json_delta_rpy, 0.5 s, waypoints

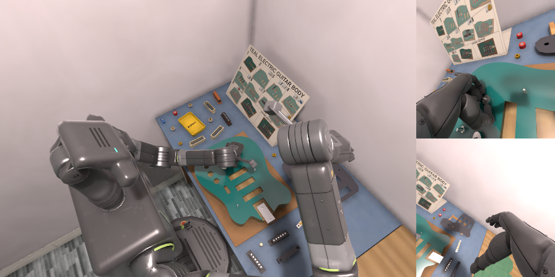R 446 -183 1339, 0 0 -100, 100 0 0, 96, tips 15 -12 123, 21 106 124, 4 106 125, -13 107 122, -28 104 102. L 439 121 873, 1 -1 -100, -78 -62 0, 16, tips 17 -25 106, 17 -69 108, 7 -43 74, -10 -40 66, -22 -39 60. Base. Camera 126 -319 1890, 21 50 -84, 86 -51 -9

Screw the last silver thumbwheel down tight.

{"right": {"position": {"x": 0.2, "y": 0.3, "z": 0.0}}, "left": {"position": {"x": -1.2, "y": -0.2, "z": -3.2}, "rotation": {"roll": 0.8, "pitch": 0.6, "yaw": 8.0}, "thumb": {"thumb_x": 0.1, "thumb_y": -0.1, "thumb_z": 0.0}, "index": {"index_x": -0.5, "index_y": -0.3, "index_z": -0.2}, "middle": {"middle_x": 0.0, "middle_y": -0.3, "middle_z": -0.4}, "ring": {"ring_x": 0.0, "ring_y": 0.0, "ring_z": 0.2}, "little": {"little_x": 0.2, "little_y": 0.0, "little_z": 0.0}}}
